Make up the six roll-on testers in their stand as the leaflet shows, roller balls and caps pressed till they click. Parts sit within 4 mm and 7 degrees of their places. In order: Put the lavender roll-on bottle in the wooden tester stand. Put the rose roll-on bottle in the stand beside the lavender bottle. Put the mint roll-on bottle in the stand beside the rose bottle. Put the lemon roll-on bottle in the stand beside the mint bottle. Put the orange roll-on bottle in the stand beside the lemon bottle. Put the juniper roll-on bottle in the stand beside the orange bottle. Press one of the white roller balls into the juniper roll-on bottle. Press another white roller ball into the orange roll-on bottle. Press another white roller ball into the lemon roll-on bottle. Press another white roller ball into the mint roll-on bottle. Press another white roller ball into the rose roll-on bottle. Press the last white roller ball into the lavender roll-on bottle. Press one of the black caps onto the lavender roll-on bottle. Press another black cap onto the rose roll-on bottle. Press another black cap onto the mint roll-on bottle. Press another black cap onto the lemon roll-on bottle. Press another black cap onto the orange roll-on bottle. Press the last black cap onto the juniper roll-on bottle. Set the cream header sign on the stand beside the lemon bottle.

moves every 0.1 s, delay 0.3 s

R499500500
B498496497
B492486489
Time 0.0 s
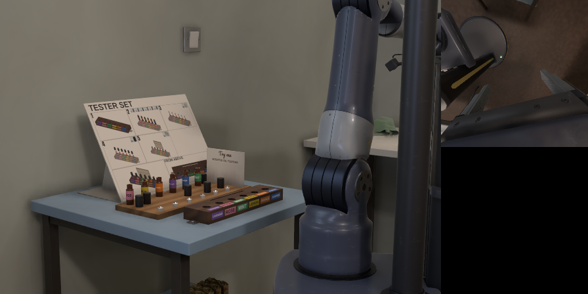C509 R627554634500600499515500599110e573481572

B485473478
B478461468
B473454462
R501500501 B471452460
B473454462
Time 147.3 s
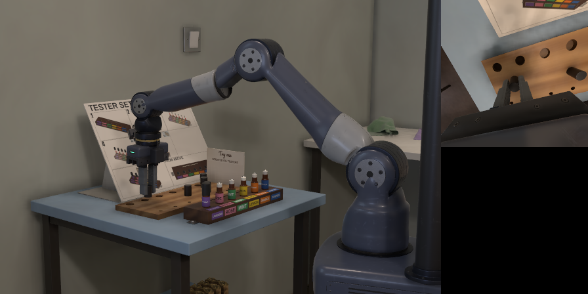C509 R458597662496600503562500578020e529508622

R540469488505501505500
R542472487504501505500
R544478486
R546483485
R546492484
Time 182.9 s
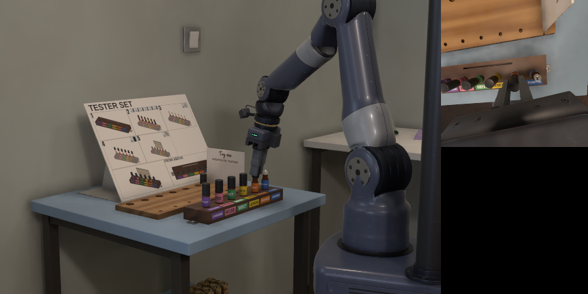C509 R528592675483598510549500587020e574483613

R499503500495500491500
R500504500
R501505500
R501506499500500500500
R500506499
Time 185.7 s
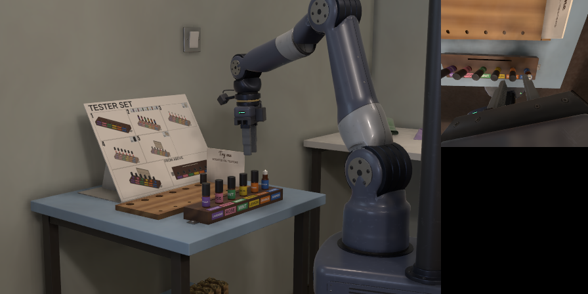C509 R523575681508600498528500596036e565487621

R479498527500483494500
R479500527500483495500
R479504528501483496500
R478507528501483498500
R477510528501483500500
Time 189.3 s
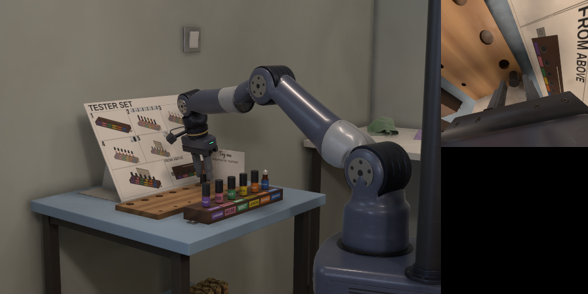C509 R492605724516598514433500574036e536529653

R501499499500500500464
hold
hold
hold
hold
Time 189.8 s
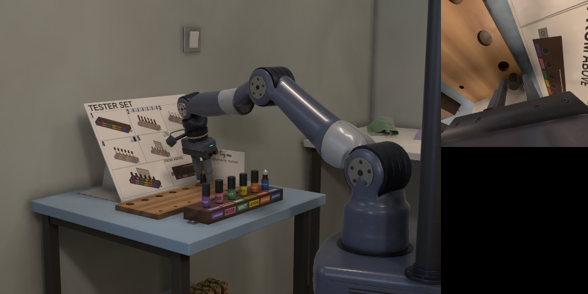C509 R492606724516598514433500574028e536530653

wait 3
R501488498500502500500
R503476495499504501500
R508467487497509504500
R514463479496514505500
R518464475496515506500
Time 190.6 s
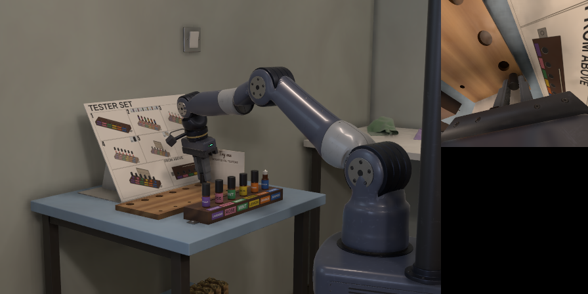C509 R492603724516598514435500576020e536527652

R522468472496516506500
R526471472496516506500
R530472472497516506500
R534476473498516505500
R538479473498517503500
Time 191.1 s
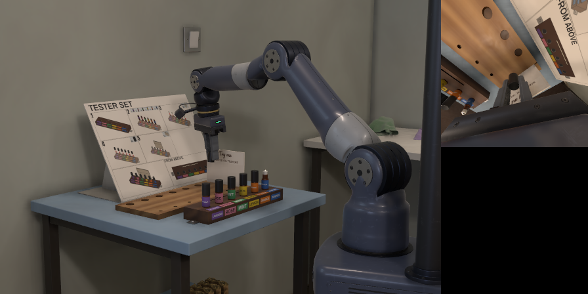C509 R501585712508600505457499590020e549507642

R541485472499518501500
R543490471499518500500
R542499471499517500500
R539508472500517500500
R531517477500515499500
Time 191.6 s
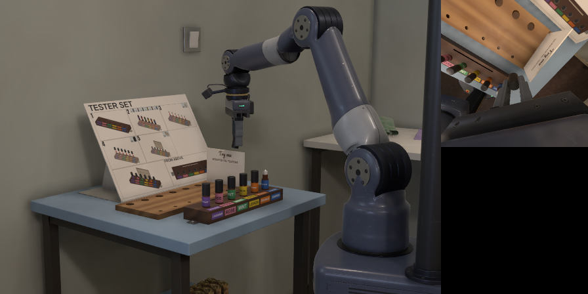C509 R521574697502600501487499599020e565490627

R521522484499513499500
R510521492499508500500
R504517497500504500500
R501509499
hold
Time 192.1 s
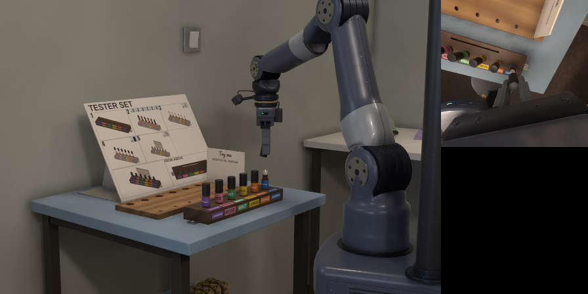C509 R537582685502600499515500599020e572485619

hold
hold
hold
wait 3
R500501500
hold
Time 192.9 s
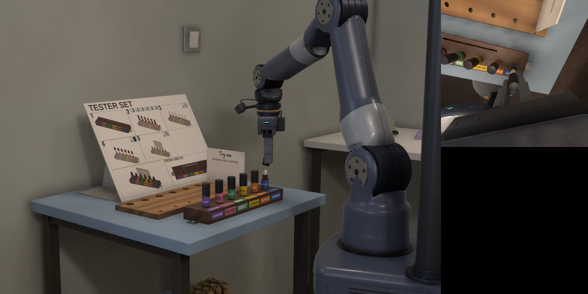C509 R537585684502600500517500599020e572485620

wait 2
R500501500
R500503500
R500505500
R500505500
R500505500
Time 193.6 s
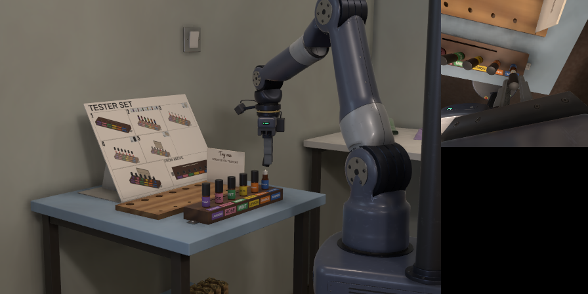C509 R537586684502600500517500599020e572486621

R500505500
R500506500
R500506500
R500505500
R501504500
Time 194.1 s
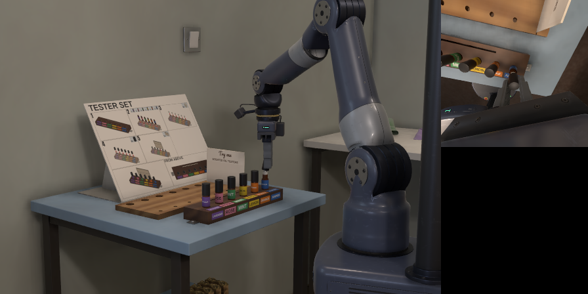C509 R537589685502600500517500599020e571486622

R502503499
R502504499
R500505500500500499500
R499504500499500494500
R499502500499500490500
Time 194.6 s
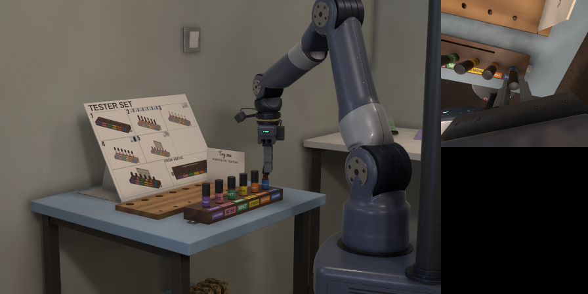C509 R537592684502600500517500599020e570487623

R498501500498500487500
R499501500498500488500
R499503500499500492500
R500505499
R500505499
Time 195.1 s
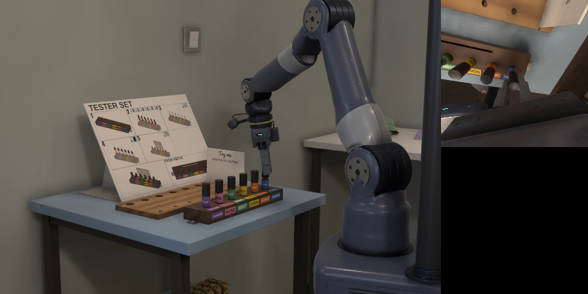C509 R537593685519598497517500599020e564490627

R501507500
R501509500
R500500500
hold
hold
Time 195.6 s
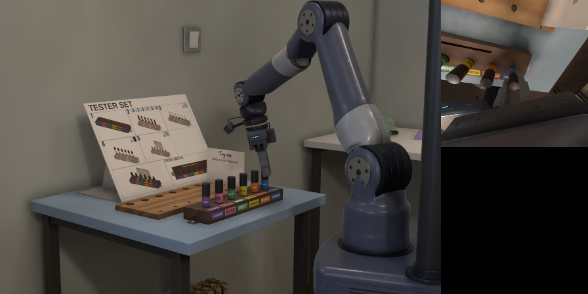C509 R537594685522598497517500599020e563491628

hold
hold
hold
R501500500500500501516
hold
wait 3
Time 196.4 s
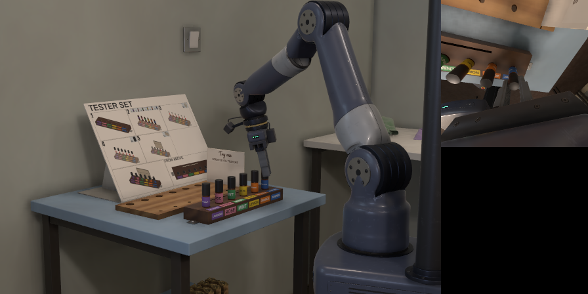C509 R537594685522598496517500599025e563491628

hold
R500489500
R499478500
R497468503501503503500
R493461507501507506500
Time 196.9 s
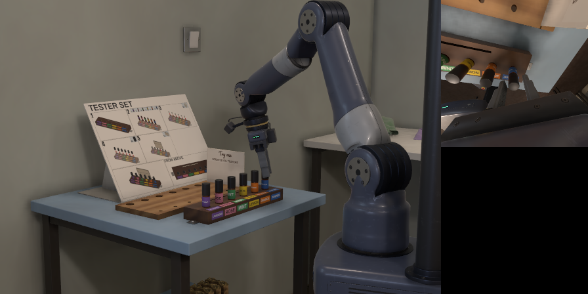C509 R537592685521598496517500599036e564490627

R485460516502510508500
R478464525502511510500
R474471531503512510500
R472477534503512509500
R469484536502512506500
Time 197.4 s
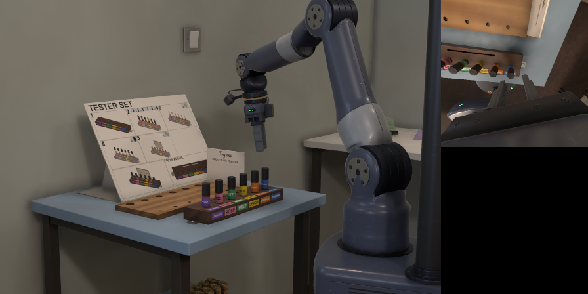C509 R530573692509600497530500596036e567489625

R469491537501512503500
R471501536501512501500
R473510534500512500500
R479519526500510500500
R485523517501508501500
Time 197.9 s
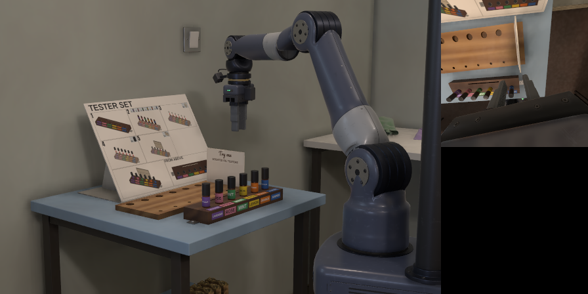C509 R514566711500600500551500586036e558500640

R493520508501505501500
R499514502
R501507500500501500500
hold
hold
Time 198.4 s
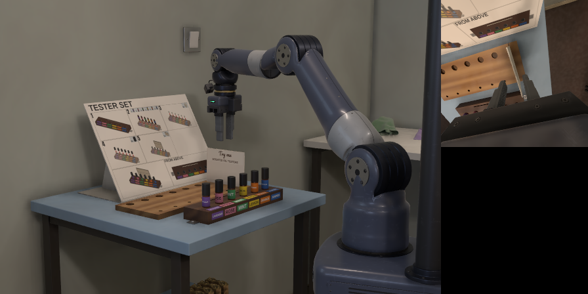C509 R507576720500600500561500579036e552510649

R501499499
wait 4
R501508499
R501517499
R501522499
R500520499
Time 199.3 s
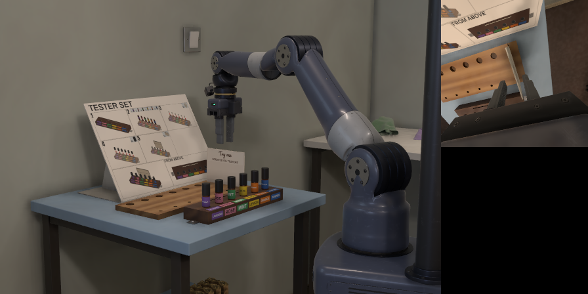C509 R507578720500600500562500579036e552510649

R500516499
R501510499
R501505500
hold
hold
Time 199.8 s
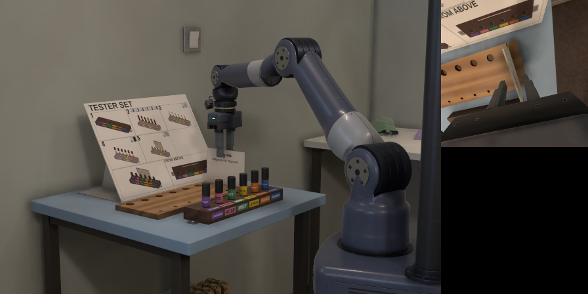C509 R507588720500600500561500579036e551512650

R501499499500500500464
hold
hold
hold
hold
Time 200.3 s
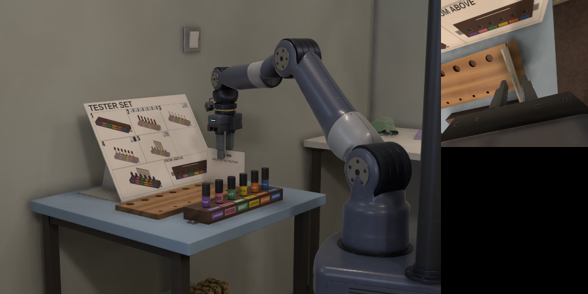C509 R507588720500600500561500579022e551512650

R500499499
hold
hold
hold
R501488499
R501477499501501500500
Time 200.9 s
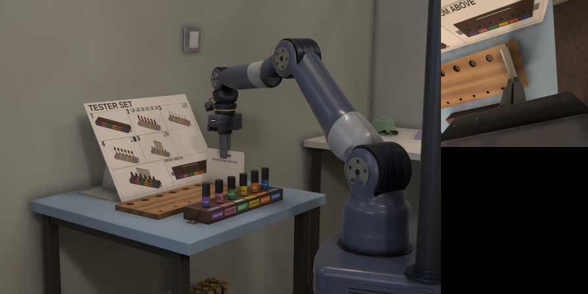C509 R507588720500600500561500579002e551512650

R501472497501507500500
R501473494500513500500
R501473490500516500500
R501476486499517500500
R501477482499518500500
R501479480500518500500
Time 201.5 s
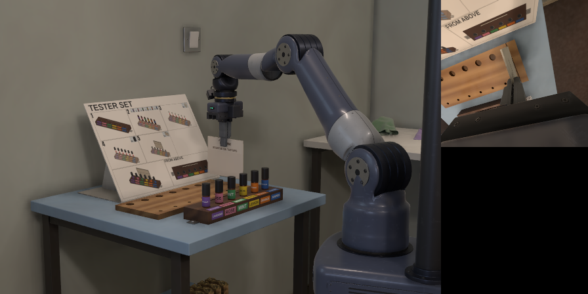C509 R507576718500600500571500570002e552508646

R501482478500518500500
R501484476500518500500
R502486475500518500500
R502487474500517500500
R501489473500518500500
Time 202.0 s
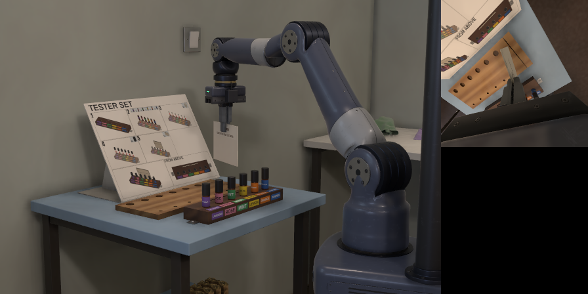C509 R508565708500600500591500542002e556499637

R501492472499518500500
R501495473499518500500
R501497472500518500500
R502499472500517500500
R502501472500518501500
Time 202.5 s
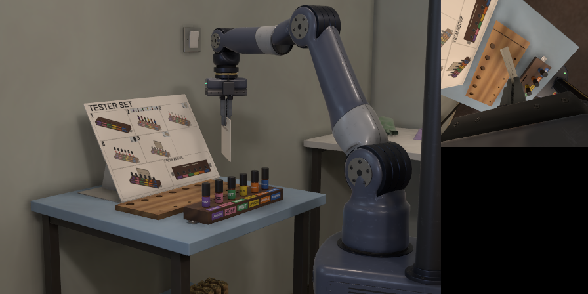C509 R508560694500600500600500509002e560491627

R501505473500518501500
R501508473499518500500
R501510475499518500500
R501513476500518500500
R501517478500518500500
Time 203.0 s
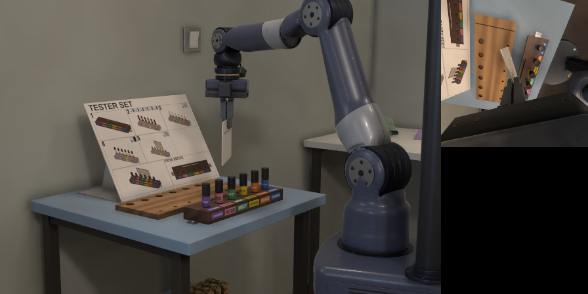C509 R508562679500600501597500476002e564486617

R501519482499517500500
R501519488499515500500
R501518493500513500500
R500516497500508500500
R500512499500504500500
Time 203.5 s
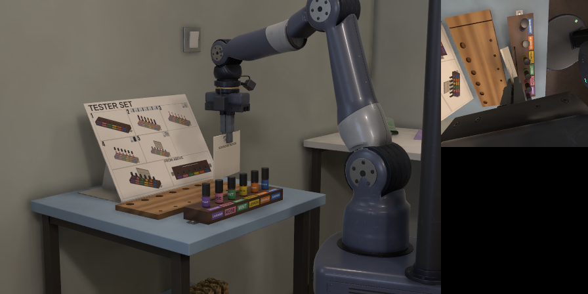C509 R509570667500600500584500445002e566484612

R501506499
R501502500
hold
hold
hold
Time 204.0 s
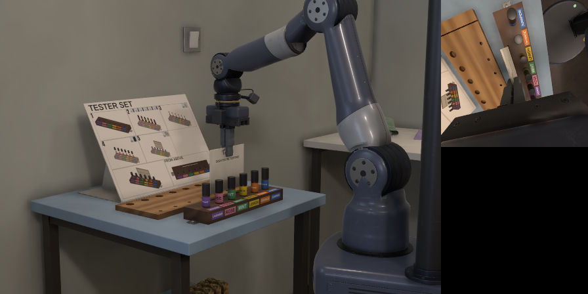C509 R509577666500600500577500436002e565485613

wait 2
R500500500
R501503500
R501505500
R501505500
R501505500
R501505501
R501505500
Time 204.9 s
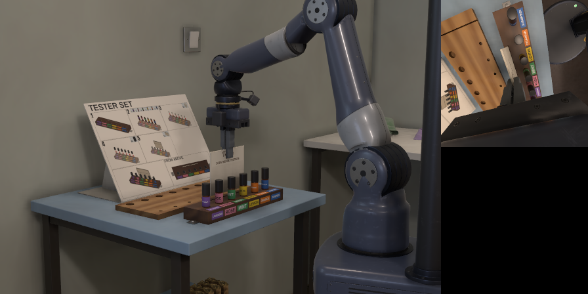C509 R509579666500600500577500436002e564485614

R501505500
R501505499
R501505499501500501500
R502505499501500502500
R502504499501500502500
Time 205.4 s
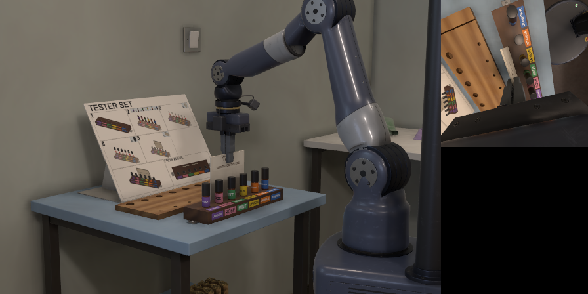C509 R509582666500600500577500436002e563486614

R502504499
R501504499
hold
hold
R501500500500500500534
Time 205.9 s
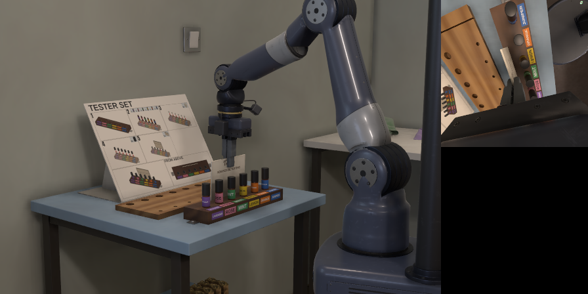C509 R510584666498600502577503436002e564485614

hold
hold
hold
hold
hold
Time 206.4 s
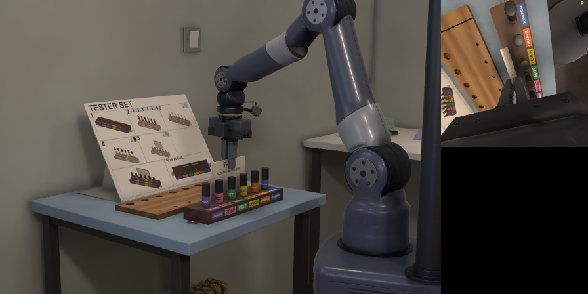C509 R510585666498600502577503436017e564485614

hold
hold
R500488499
R501475499500500500534
R503462498
R506455496499500499500
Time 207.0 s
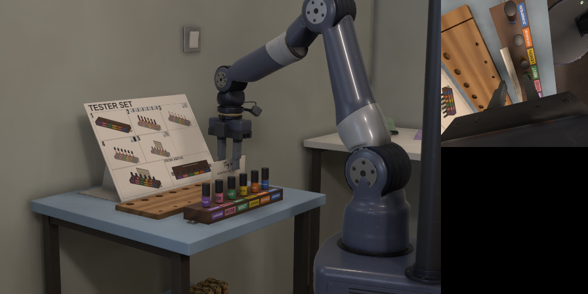C509 R510585666498600502577502436036e565485613

R514454488
R522460481499500498500
R527479477
R525498478
R518509485
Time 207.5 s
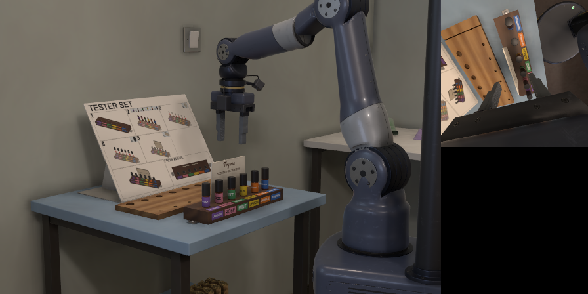C509 R514563662499600501577502436069e574481604

R509512493
R503508498
hold
hold
hold
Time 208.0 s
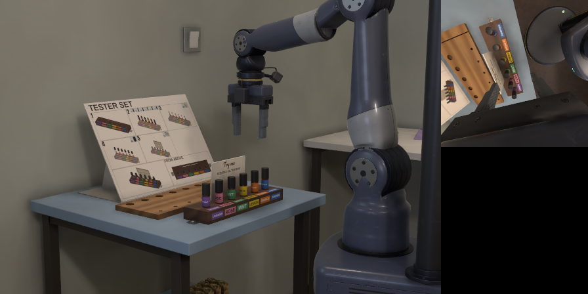C509 R523563654500600501577500436070e581479598

hold
hold
hold
hold
hold
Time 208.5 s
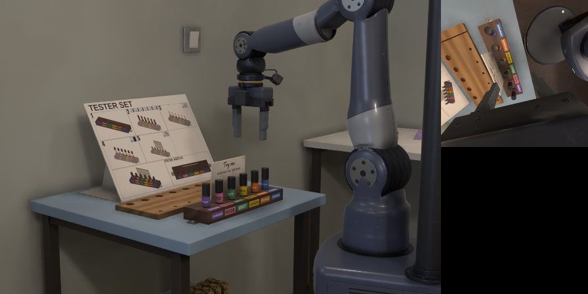C509 R523564654500600500577500436070e581479598

hold
hold
hold
